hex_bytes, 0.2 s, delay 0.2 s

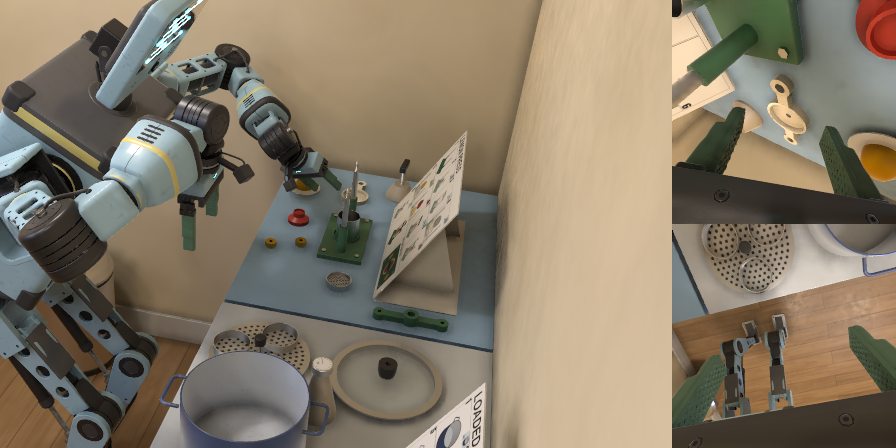R -167 803 1246, 0 100 0, -19 0 -98, 110. L 71 1047 1862, 63 71 31, -73 41 54, 68. Base. Camera 1132, 5 53 85, 100 -9 0

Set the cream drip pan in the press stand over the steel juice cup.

8008008008008008000007357FC87B6A38A66221B8800800800
